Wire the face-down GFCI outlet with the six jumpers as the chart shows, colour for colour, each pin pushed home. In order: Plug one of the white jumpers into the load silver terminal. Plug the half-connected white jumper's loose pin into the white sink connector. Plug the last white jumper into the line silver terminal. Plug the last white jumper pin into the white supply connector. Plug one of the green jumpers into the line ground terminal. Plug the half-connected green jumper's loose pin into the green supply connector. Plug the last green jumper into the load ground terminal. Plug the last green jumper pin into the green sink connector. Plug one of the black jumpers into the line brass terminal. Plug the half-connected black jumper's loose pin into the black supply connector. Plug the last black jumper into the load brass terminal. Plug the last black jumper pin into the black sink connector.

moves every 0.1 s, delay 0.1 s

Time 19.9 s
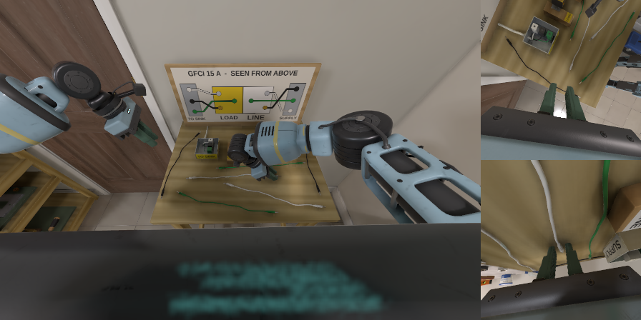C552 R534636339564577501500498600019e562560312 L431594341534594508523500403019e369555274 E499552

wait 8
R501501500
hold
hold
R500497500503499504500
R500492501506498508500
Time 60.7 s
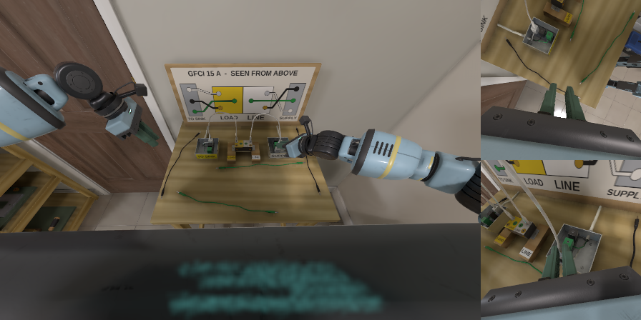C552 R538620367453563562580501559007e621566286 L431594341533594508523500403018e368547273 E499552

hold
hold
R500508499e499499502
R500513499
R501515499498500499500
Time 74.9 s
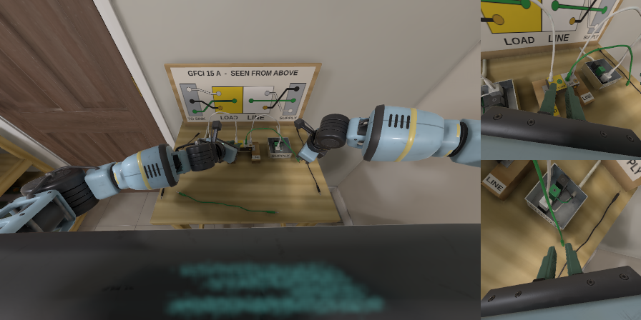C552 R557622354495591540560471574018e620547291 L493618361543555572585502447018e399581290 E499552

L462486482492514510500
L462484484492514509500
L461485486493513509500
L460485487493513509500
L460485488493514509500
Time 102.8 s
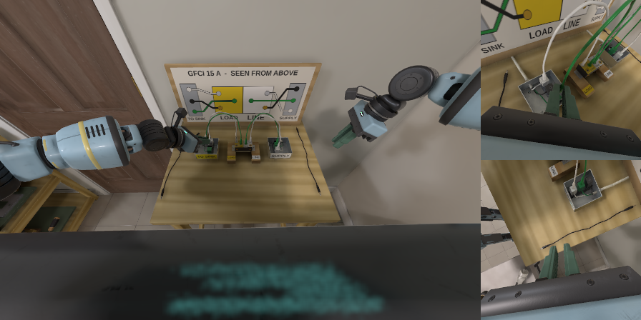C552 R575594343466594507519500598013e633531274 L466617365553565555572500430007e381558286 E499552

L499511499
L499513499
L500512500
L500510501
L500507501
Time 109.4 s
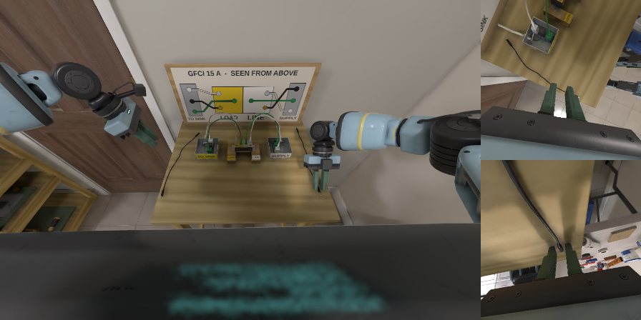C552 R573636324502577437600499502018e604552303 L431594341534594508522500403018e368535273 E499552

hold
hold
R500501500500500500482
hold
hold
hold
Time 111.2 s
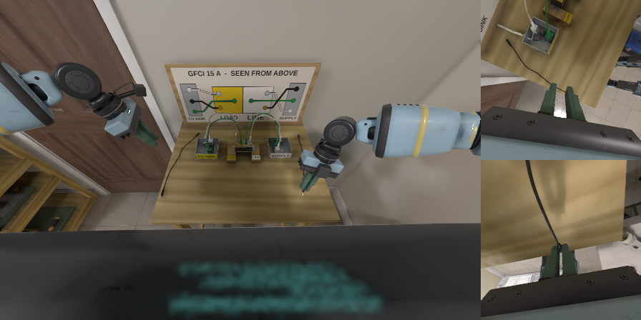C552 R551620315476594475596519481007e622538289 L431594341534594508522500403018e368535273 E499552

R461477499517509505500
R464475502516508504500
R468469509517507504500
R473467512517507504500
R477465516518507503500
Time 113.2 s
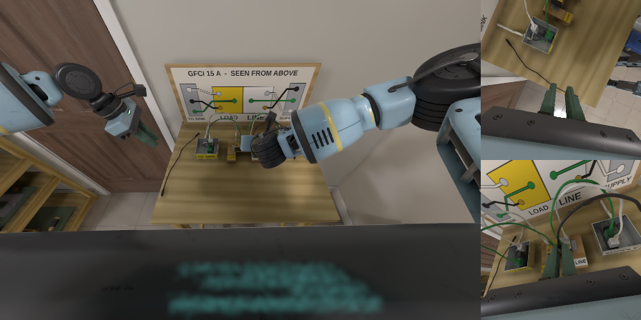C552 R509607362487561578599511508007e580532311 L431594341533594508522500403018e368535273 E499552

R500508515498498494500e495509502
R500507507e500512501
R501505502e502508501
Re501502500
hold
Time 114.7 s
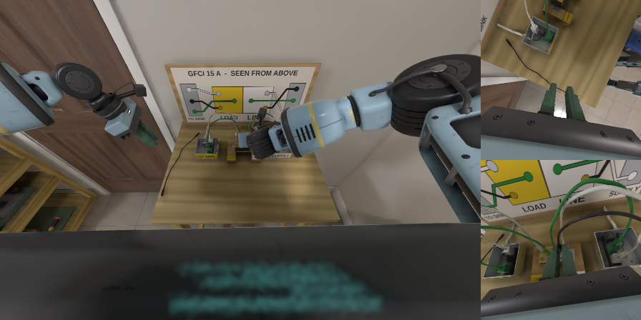C552 R509611369490563577599501511007e577536312 L431594341534594508522500403018e368535273 E499552

R502516499
R501512500
R500509499
R500507500
R500505500
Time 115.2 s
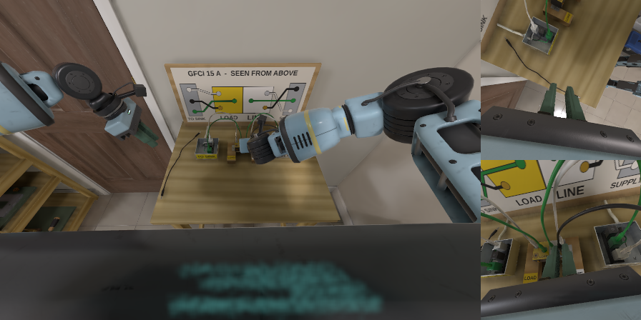C552 R510618369491564576599501511007e577541312 L431594341534594508522500403018e368535273 E499552

R500504500
hold
hold
hold
R500507499
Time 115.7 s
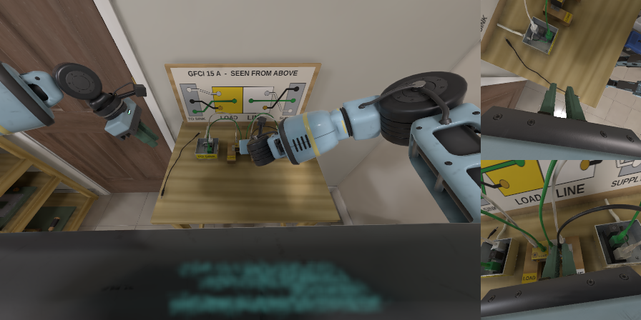C552 R509619369491564577599501511007e576542313 L431594341534594508522500403018e368536273 E499552

R500512499498501500500e496505501
R501515499e495505501
R501517498496500499500e497507501
R502520498e500511500
R502522498494499500500e502514500
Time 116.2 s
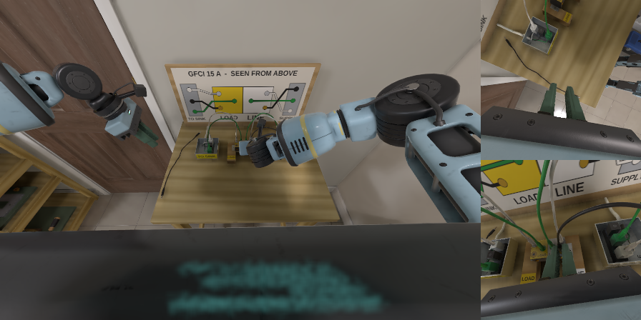C552 R509621370492563577599501510007e575543313 L431594341534594508522500403018e368536274 E499552

R502520498
R502520498494500499500
hold
hold
R501512498496500499500
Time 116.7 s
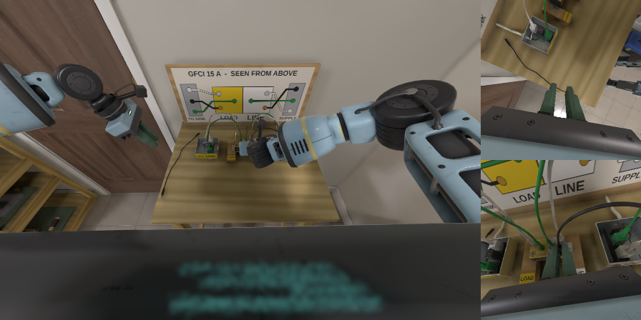C552 R509622370491563577599501511007e576545313 L431594341534594508522500403018e368536274 E499552

R501506499497500499500
R500504499
hold
hold
hold
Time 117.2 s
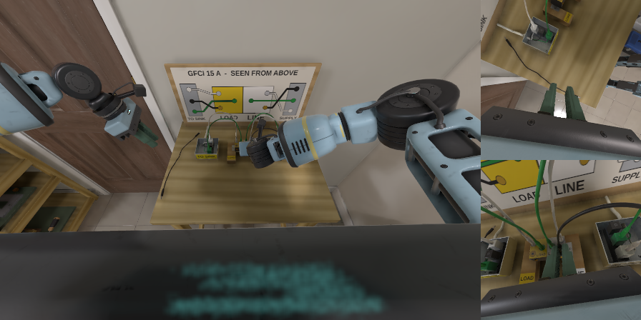C552 R509621369491564577599501511007e576545312 L431594341534594508522500403018e368535273 E499552

R500503499498500500510
R500502499498500500508
hold
R501499500
R502499496500500500500
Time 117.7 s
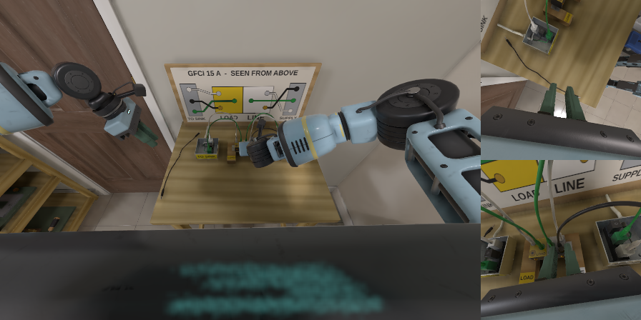C552 R509622369491565576599501511015e577545312 L431594341534594508522500403018e368535272 E499552

R503497490
R507493482
R513489476499499500500e516487496
R523487472497496499500e527479492
R533486472493493497500e539477487
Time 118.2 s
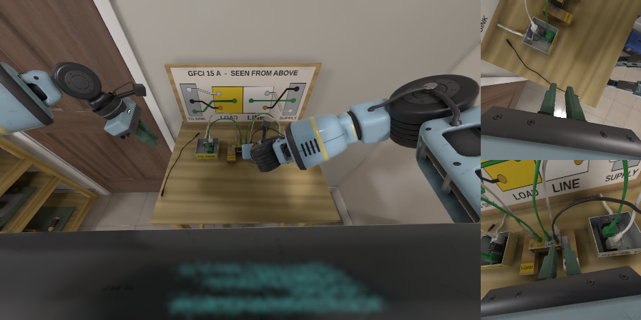C552 R513619362491565576599501511015e582542311 L431594341534594508522500403018e368535273 E499552

R540487475490491496500e552482479
R544488479488488495500e558487472
R547488482487487495500e557487466
R547491484486487495500e552493463
R548489487487487495500e547497461
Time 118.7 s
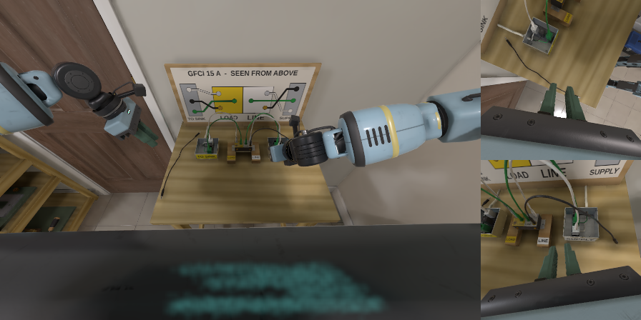C552 R534611349484578560595497530015e608532299 L431594341534594508522500403018e368535273 E499552

R548490488487487495500e540499462
R544493489487486495500e529500468
R537492493487487495500e518497477
R526495495489489496500
R515499496492491497500
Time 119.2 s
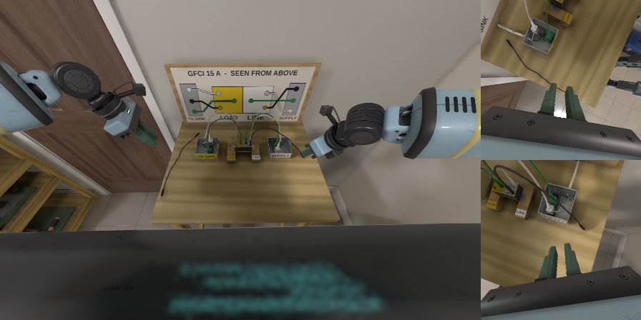C552 R558606343479591536585498552015e628531281 L431593341534594508522500403018e368535273 E499552

R506499498496495498500
R502499500
hold
R500501500
hold
hold
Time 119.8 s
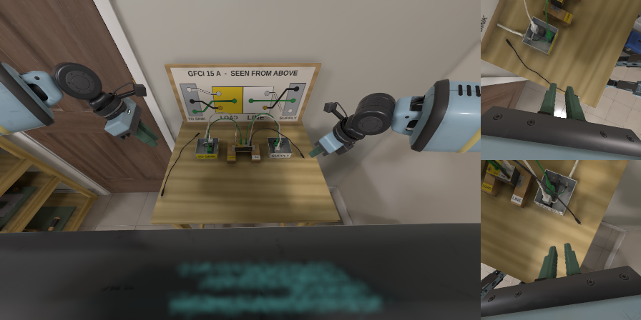C552 R562605342480594528581500559015e629530280 L431594341534594508522500403018e368535273 E499552

R500501500
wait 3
R502503504501496499503
R503507510504492497500
R505512518506489497500
R507517523507486496500
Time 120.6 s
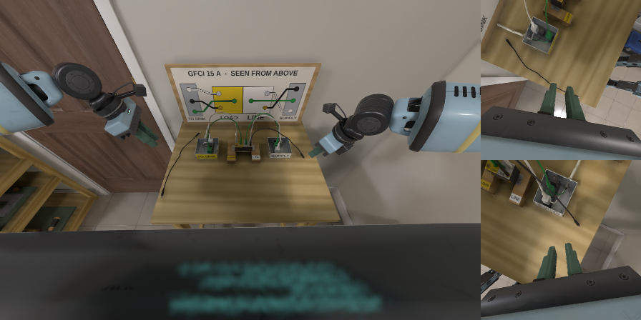C552 R563607344480593529577497564018e629531280 L431594341534594508522500403018e368535273 E499552

R508520525507485496500
R507522523508485496500e496516508
R505523517508485496500e498517505
R504522511507486496500
R502515507507488497500
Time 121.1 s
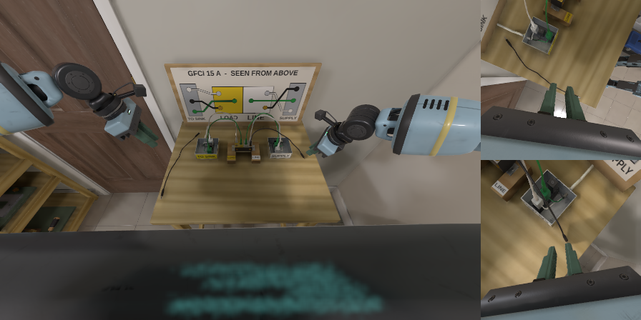C552 R566618356477590537554481582018e626539285 L431594340534594508522500403018e368535272 E499552

R501511502505491498500
R501505501
hold
R500500500
hold
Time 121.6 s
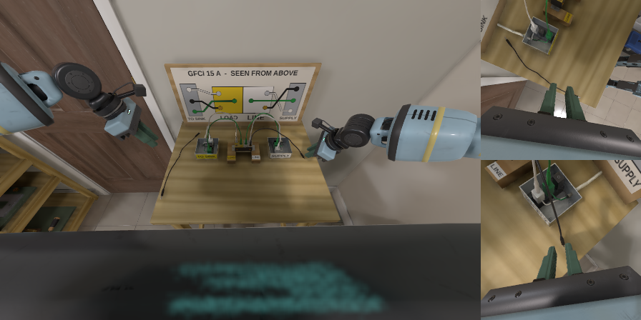C552 R566622358475589540545474586018e626540285 L431594341534594508522500403018e368535273 E499552

hold
hold
hold
R500499500
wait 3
R502510503500501497500
R503520506500503495500
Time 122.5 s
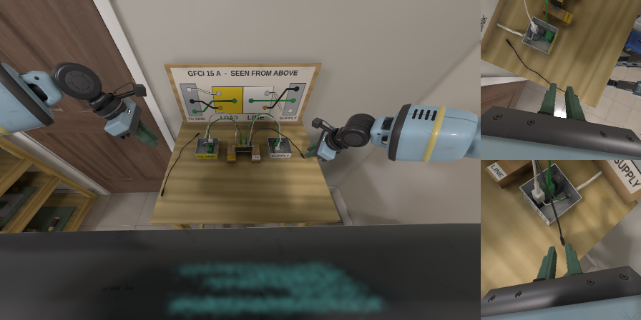C552 R567622358476589540545474585018e626540285 L431594341534594508522500403018e368535273 E499552

R500522508500504496500
R496517509500504496500
R495511507
R496506504
R498502502
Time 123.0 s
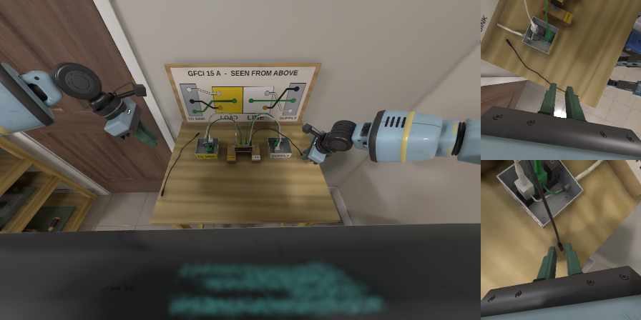C552 R566631362484590540548471583018e620544291 L431594341534594508522500403018e368535273 E499552

hold
hold
R500500500500501500482
hold
hold
hold
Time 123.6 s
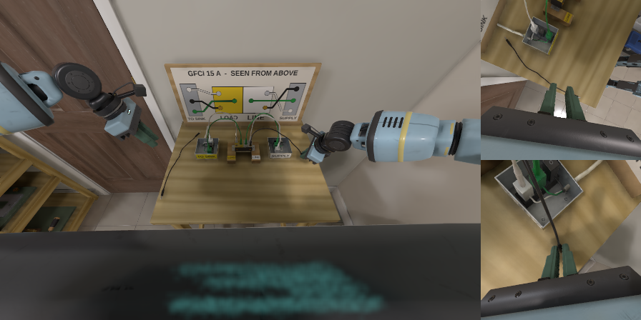C552 R565632363485590541548471582008e620545291 L431594341534594508522500403018e368535273 E499552

hold
hold
R499493500499497504500
R498484501499495508500
R496472506499493512500
R491466510498491515500
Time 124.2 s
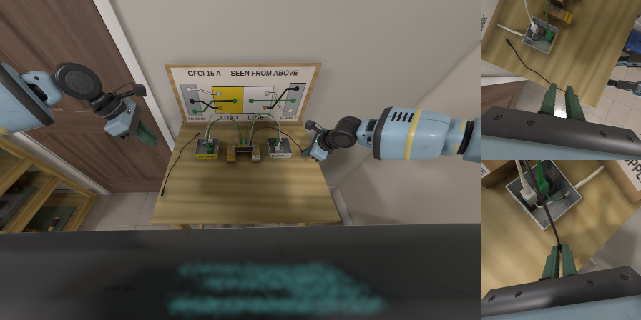C552 R564625363473588538546477586007e623543289 L431594341534594508522500403018e368535273 E499552

R484466517499491516500
R478473522499491516500
R474479525499491516500
R470484526499491516500
R467490523499491516500e474520521
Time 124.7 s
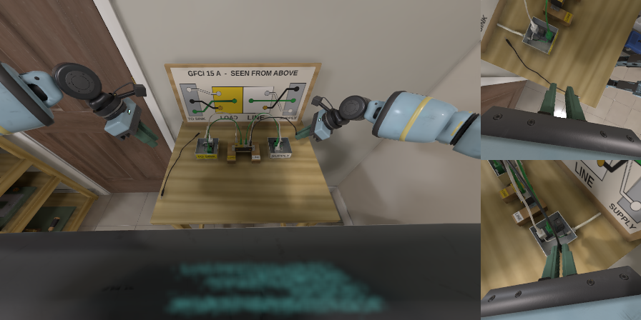C552 R554611374445578530536490593007e620547291 L431594341534594508522500403018e368535273 E499552

R466495519499491515500
R469501514500493512500
R475506507500495509500
R485507503500497506500
R494507502
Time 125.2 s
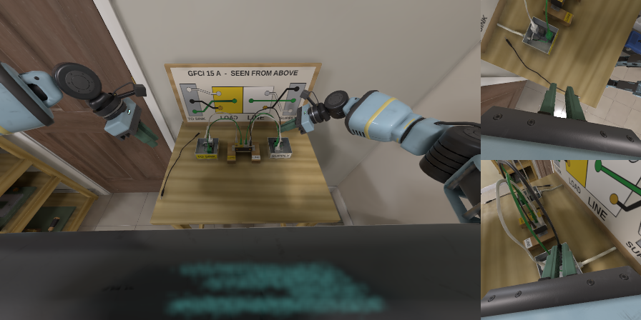C552 R538611381426564520524499597007e606558300 L431594341534594508522500403018e368535273 E499552

hold
hold
hold
R501507499499500499500
R501513499
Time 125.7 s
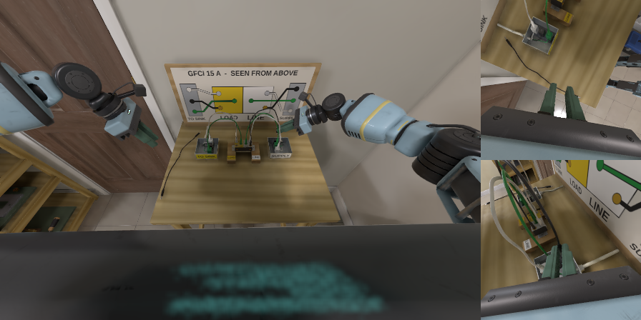C552 R538612382425563519524499597007e604561300 L431594341534594508522500403018e368535273 E499552

R501515499
R500512500
R500510499
R500507499
R501505500
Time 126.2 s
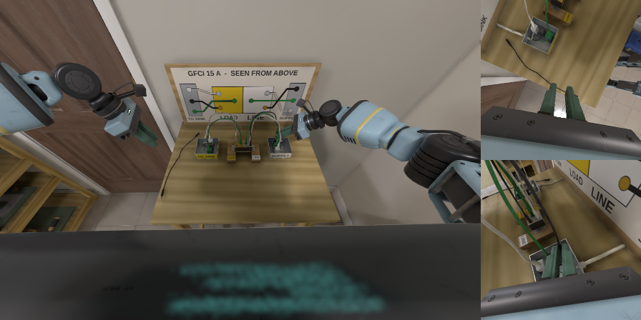C552 R538619381425564519524499597007e603564300 L431594341534594508522500403018e368535273 E499552

R501505500
hold
hold
R501508499
R501513499
R501516498499501498500e496502502
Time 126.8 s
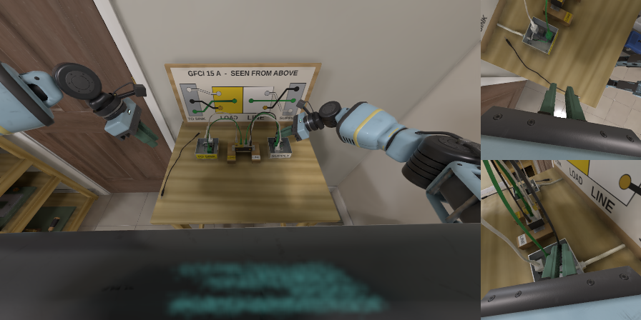C552 R538620382425563519524499597007e602565301 L431594341534594508522500403018e368535273 E499552

R501518498498500496500e496500502
R501522497498500495500
R501525497498500494500
hold
R501525497497499494500
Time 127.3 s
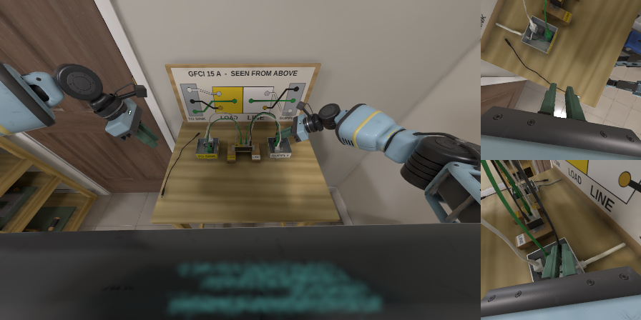C552 R538621383425562521525498597007e602566302 L431594341534594508522500403018e369536274 E499552

R501524497
hold
R500519497
R500513498498499497500
R500506499498499498500
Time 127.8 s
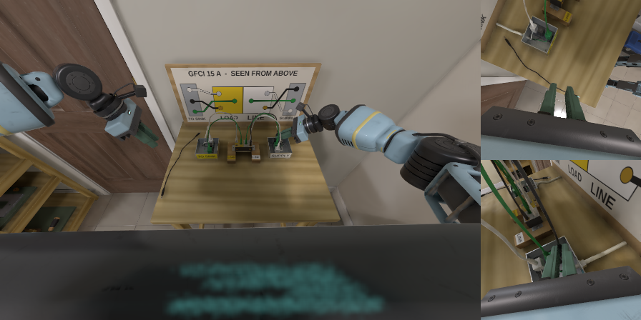C552 R538622382425563521525498597007e602566301 L431594341534594508522500403018e368536273 E499552

R500505500
hold
hold
R500504499
hold
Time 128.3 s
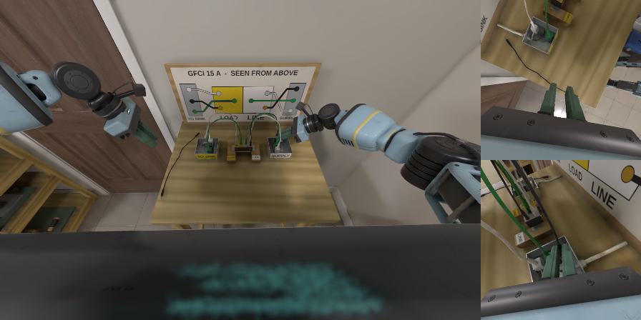C552 R538622382425564519524499597007e602566301 L431593340534594508522500403018e368535273 E499552

hold
R500503499500500499511 L500503499497496502500
R500502500 L499506498494492504500
R500501500 L499510496492490506500e507494508
R500499500 L499514494491488508500
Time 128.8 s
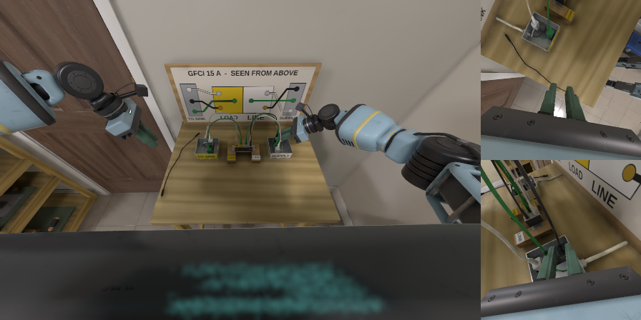C552 R538622381426564519524499597018e602565300 L430594340530595506528497404018e369535274 E499552

R504499498 L498516492490487508500
R509498496499500500500 L498517492490487508500
R517493493 L498516493490487508500
R524488489 L499515493491487508500
R530484482499500497500e530482484 L498516492490487508500
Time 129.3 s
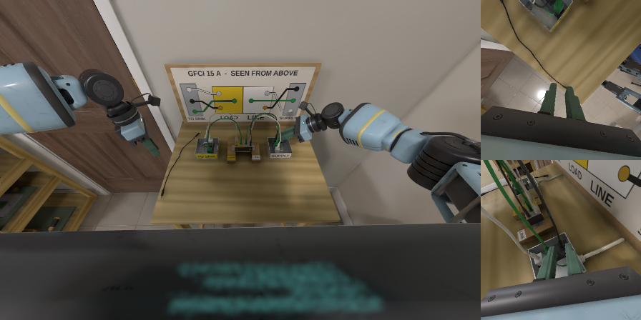C552 R542620380426564519524499597018e605564299 L429602336516599494551487415018e374534279 E499552

R532480476498499493500e532474482 L498516492490487507500
R532478473497498490500e530471481 L498516493490487507500
R529479471497498488500 L498516493490487508500
R528477469497498487500 L499516493490487508500
R527477467496498486500 L499515493491487508500
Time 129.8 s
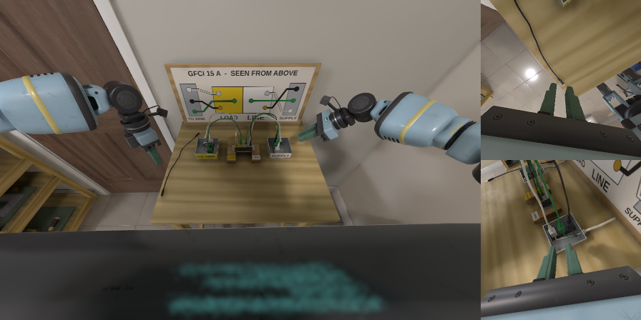C552 R560608366437576516523499597018e625548286 L428611332504597477574481436018e381536287 E499552

R525478466496498486500 L498516493491487508500e512503511
R523477466496498487500 L498516494490487507500
R520479469496499487500 L498515494490487507500
R516483473496499487500e508483486 L499515494490487508500
R511488480497498489500 L499516494491487508500
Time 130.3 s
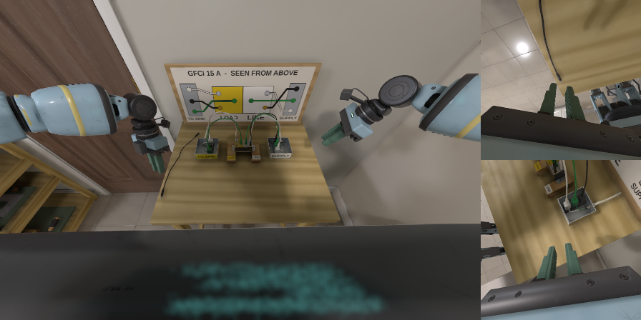C552 R572597349455589510521499598018e632540276 L427618329499592462589483457018e386538292 E499552

R507492488498498492500 L499516495491487508500
R503498495498499496500 L498517495490487508500
R501499499499500498500 L499516496490487507500
L499515497490487507500
L499513497491487508500
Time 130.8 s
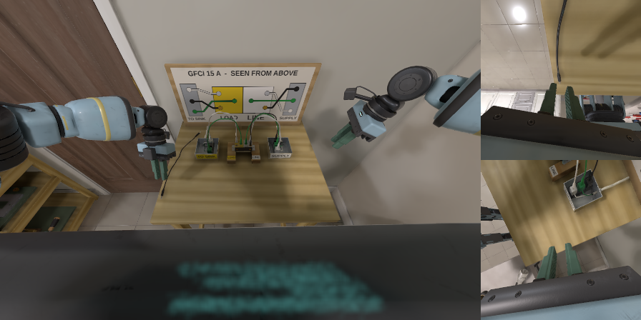C552 R575594343467594507519500598018e633536274 L427628326498582443599492486018e395547298 E499552

L500509498493489507500
L500505499494492504500
L500502500497496502500
hold
hold
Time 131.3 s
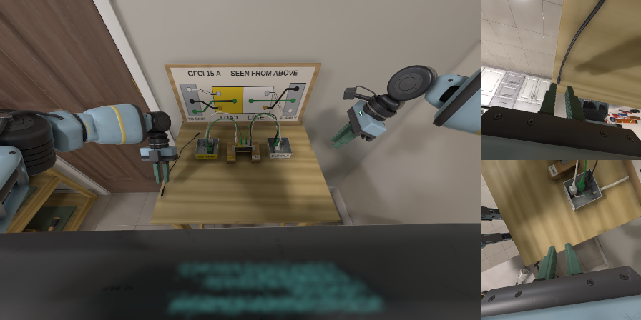C552 R575594343467594507519500598018e633536274 L427631325500576435600500501018e398551300 E499552

hold
L498505491500499500500
L497509483500497500500e486498493
L497513482500497500500e488500494
L498514488500497500500
